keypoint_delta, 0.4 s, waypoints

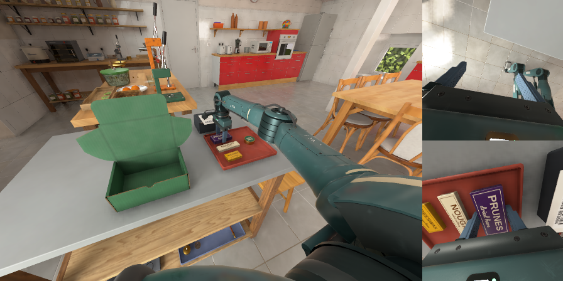R 53 424 611, 1 100 0, -43 0 90, 55. L -577 260 -6, 0 100 0, 90 0 43, 110. Base. Head -26 36. Camera 447, 0 59 81, 100 0 0

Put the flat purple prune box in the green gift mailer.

R497448488499500504502500496 L500500500 B500500500 E500500
